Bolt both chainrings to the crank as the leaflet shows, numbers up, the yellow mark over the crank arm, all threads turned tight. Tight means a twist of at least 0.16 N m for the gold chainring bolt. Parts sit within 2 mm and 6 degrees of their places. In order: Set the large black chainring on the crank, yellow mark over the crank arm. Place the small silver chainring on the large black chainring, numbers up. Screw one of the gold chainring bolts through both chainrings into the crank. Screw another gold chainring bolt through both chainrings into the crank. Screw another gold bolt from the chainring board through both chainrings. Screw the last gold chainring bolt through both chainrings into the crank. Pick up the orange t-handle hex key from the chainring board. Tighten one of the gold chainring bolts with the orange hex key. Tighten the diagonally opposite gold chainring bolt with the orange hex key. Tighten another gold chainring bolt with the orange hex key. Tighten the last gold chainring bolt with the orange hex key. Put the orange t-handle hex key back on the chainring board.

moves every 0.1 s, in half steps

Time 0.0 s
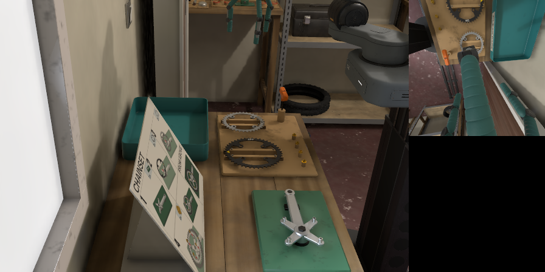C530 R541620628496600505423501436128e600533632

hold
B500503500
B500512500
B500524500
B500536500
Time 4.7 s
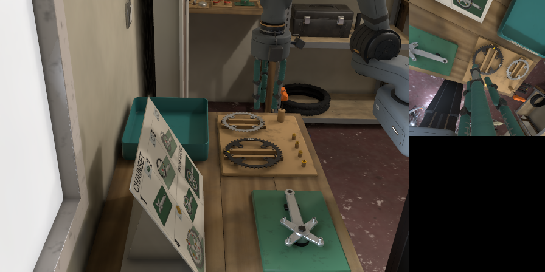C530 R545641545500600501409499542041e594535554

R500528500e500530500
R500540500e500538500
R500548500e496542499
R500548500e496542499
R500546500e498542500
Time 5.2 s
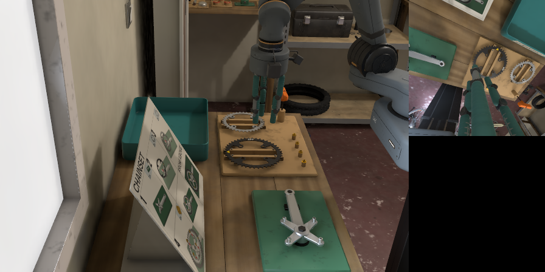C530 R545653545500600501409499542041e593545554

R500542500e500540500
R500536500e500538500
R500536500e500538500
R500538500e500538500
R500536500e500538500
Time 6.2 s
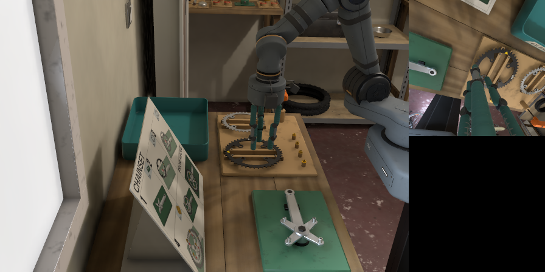C530 R545674545500600501409499542041e593566554

R500536500e500538500
R500538500e500538500
R500538500e500538500
R500532500e502538500
R500524500e508534502
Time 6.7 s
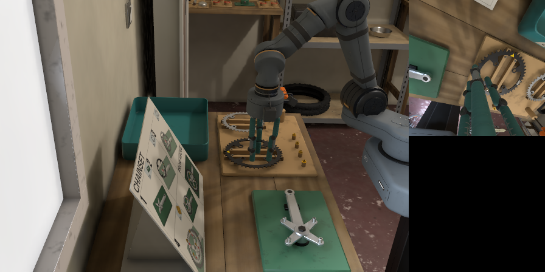C530 R545683545500600501409499542041e593576554

R500512500e504522501
hold
hold
hold
hold
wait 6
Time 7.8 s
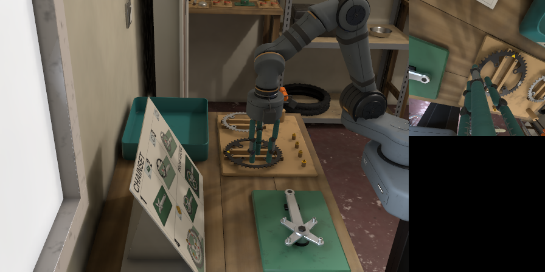C530 R545684545500600501409499542041e594579554

R500512500498502500497
R500522500
R500530502
R500532500498500500500
R500528500
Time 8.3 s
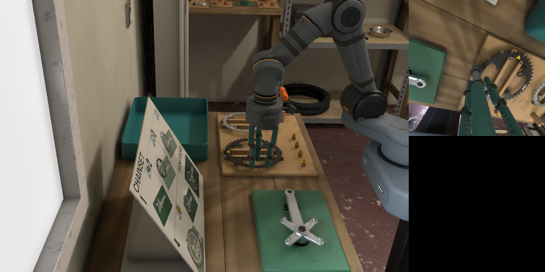C530 R545690545501600500410501543038e590581554

R500522500500500500500
R500512500
R500504500
hold
R500500500500500500462
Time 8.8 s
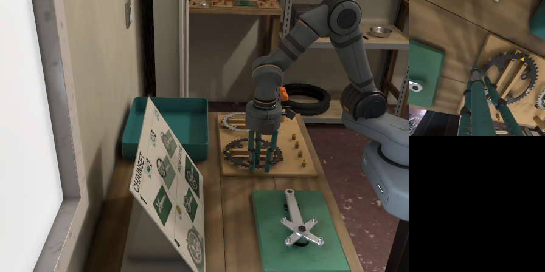C530 R545693545501600500410501543038e588581554

hold
hold
hold
hold
hold
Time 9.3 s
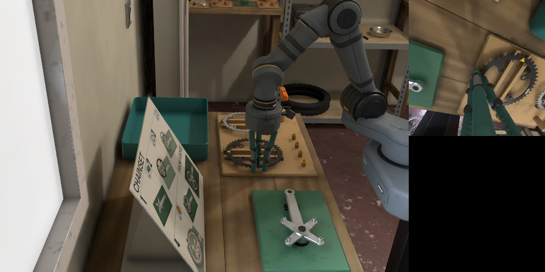C530 R545693545501600500410501543022e588581554

hold
hold
hold
hold
R500484500
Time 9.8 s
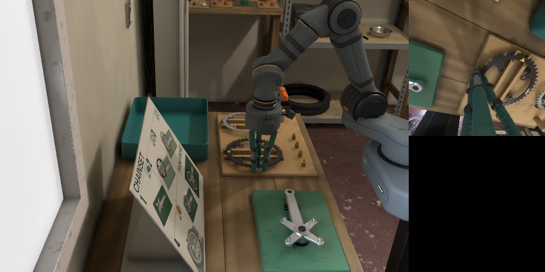C530 R545693545501600500410501543021e588581554

R498462498500502500500
R489436492504512509500
R480420480506524520500
R473418460508530532500
R471424441506534542500
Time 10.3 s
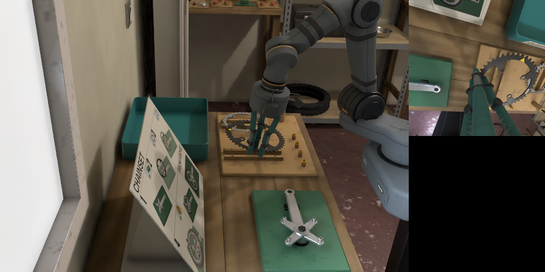C530 R540674539482598506421482558021e601576553

R474434425499536547500
R478444414489536545500
R482450405477538534500
R487454402467540520500
R493462401460542508500
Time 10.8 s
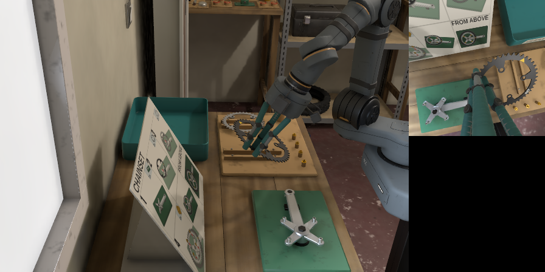C530 R535660514454589502455475586021e611575550

R497470404455542499500
R500476408456542495500
R502482411457542491500
R504492411460542484500
R505502415466542477500
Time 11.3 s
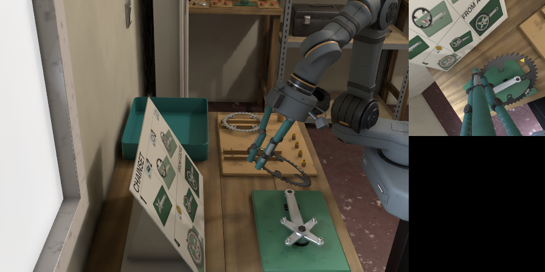C530 R536655489460590484495515599021e606575543

R508522420478540467500
R513540425492536458500
R518556430505534454500
R521570437515534458500
R520580453516532469500
